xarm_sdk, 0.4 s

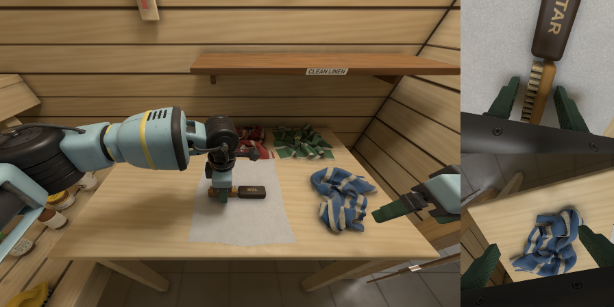R 364 -349 936, 18 0 -98, 1 100 1, 110. L 501 18 822, 0 -1 -100, -100 0 0, 49. Base. Head 0 42. Camera 226 0 1223, 74 0 -67, 0 -100 0
right.set_servo_cartesian([364.1, -349.4, 936.0, 179.7, 10.3, 179.1])
right.set_gripper_position(850)
left.set_servo_cartesian([500.9, 18.3, 821.8, -179.8, -0.4, -90.2])
left.set_gripper_position(382)
base.move(0.0, 0.0, 0.0)
head.move(-0.1, 42.0)

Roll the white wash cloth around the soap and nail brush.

right.set_servo_cartesian([365.5, -319.0, 932.2, 173.4, 8.4, 165.2])
right.set_gripper_position(758)
left.set_servo_cartesian([500.8, 18.5, 846.4, -179.8, -2.0, -90.2])
head.move(-0.2, 41.9)
